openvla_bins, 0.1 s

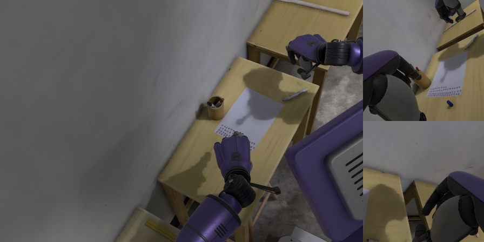R 526 -243 1923, 8 41 91, -41 -82 41, 12, tips 29 55 195, 30 110 198, 11 76 129, -17 71 116, -38 69 104. L 233 148 1735, 7 20 98, 5 98 -21, 121, tips 26 19 216, 27 -180 218, 11 -76 130, -17 -70 116, -37 -68 104. Camera 2432, -14 -52 -85

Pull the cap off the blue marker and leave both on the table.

127 128 128 129 127 128 17 128 128 128 128 128 128 128 128 128 128 128 128 128 128 128 128 128 127 129 126 128 184 128 128 128 128 128 128 128 128 128 128 128 128 128 128 128
